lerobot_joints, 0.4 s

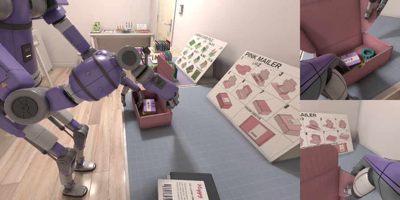R joints 55 17 -22 94 8 -76 67, 632 -144 917, 27 38 -88, 82 -58 0, 4, tips 15 37 125, 20 56 125, 3 55 125, -13 55 122. L joints 46 18 -50 104 10 -74 68, 467 -25 806, -5 -34 -94, -99 -11 10, 53, tips 15 -13 124, 21 -81 126, 4 -81 125, -13 -81 122. Torso joints 455. Base. Camera 551 -580 1214, 1 83 -56, 100 1 3
{"right_j1.pos": 54.7, "right_j2.pos": 16.7, "right_j3.pos": -22.4, "right_j4.pos": 93.6, "right_j5.pos": 7.7, "right_j6.pos": -75.7, "right_j7.pos": 67.5, "right_grip.pos": 4, "right_thumb_x.pos": 15.4, "right_thumb_y.pos": 36.5, "right_thumb_z.pos": 125.0, "right_index_x.pos": 19.9, "right_index_y.pos": 55.7, "right_index_z.pos": 124.7, "right_middle_x.pos": 3.3, "right_middle_y.pos": 54.7, "right_middle_z.pos": 125.4, "right_ring_x.pos": -12.5, "right_ring_y.pos": 54.7, "right_ring_z.pos": 121.6, "left_j1.pos": 46.2, "left_j2.pos": 17.6, "left_j3.pos": -50.1, "left_j4.pos": 103.7, "left_j5.pos": 10.0, "left_j6.pos": -73.5, "left_j7.pos": 67.8, "left_grip.pos": 55, "left_thumb_x.pos": 14.6, "left_thumb_y.pos": -13.0, "left_thumb_z.pos": 124.4, "left_index_x.pos": 21.3, "left_index_y.pos": -81.0, "left_index_z.pos": 125.6, "left_middle_x.pos": 3.6, "left_middle_y.pos": -81.5, "left_middle_z.pos": 125.0, "left_ring_x.pos": -12.6, "left_ring_y.pos": -81.4, "left_ring_z.pos": 121.5, "t1.pos": 455.0, "forward.pos": 0.0, "left.pos": 0.0, "turn_left.pos": 0.0}

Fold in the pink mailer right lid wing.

{"right_j1.pos": 52.1, "right_j2.pos": 26.0, "right_j3.pos": -21.3, "right_j4.pos": 94.9, "right_j5.pos": 27.4, "right_j6.pos": -67.0, "right_j7.pos": 51.2, "right_grip.pos": 39, "right_thumb_x.pos": 15.3, "right_thumb_y.pos": 19.8, "right_thumb_z.pos": 124.2, "right_index_x.pos": 20.9, "right_index_y.pos": 72.5, "right_index_z.pos": 125.7, "right_middle_x.pos": 4.3, "right_middle_y.pos": 74.3, "right_middle_z.pos": 125.4, "right_ring_x.pos": -12.5, "right_ring_y.pos": 73.3, "right_ring_z.pos": 121.4, "left_j1.pos": 46.0, "left_j2.pos": 17.8, "left_j3.pos": -49.7, "left_j4.pos": 101.5, "left_j5.pos": 12.2, "left_j6.pos": -71.7, "left_j7.pos": 67.0, "left_grip.pos": 56, "left_thumb_x.pos": 14.7, "left_thumb_y.pos": -13.5, "left_thumb_z.pos": 124.4, "left_index_x.pos": 20.8, "left_index_y.pos": -80.2, "left_index_z.pos": 125.1, "left_middle_x.pos": 3.6, "left_middle_y.pos": -81.4, "left_middle_z.pos": 125.0, "left_ring_x.pos": -16.4, "left_ring_y.pos": -101.0, "left_ring_z.pos": 122.3, "t1.pos": 454.7, "forward.pos": -0.1, "left.pos": -0.1, "turn_left.pos": 0.0}
